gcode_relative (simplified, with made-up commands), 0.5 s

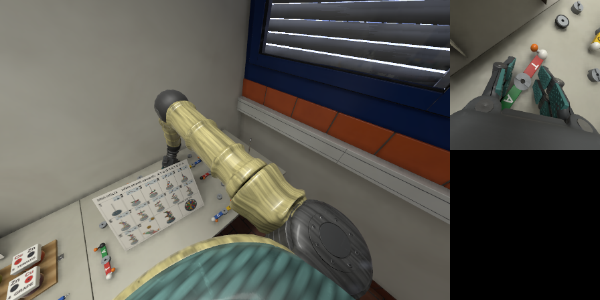R 812 -163 33, -25 59 -77, 92 39 0, 46. Base. Head -42 43. Camera 112 -56 841, 54 -49 -68, -67 -74 0

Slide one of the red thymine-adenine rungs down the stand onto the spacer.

G91 G1 X-0.2 Y0.0 Z-0.5 A0.0 B0.0 C0.0 S22.0
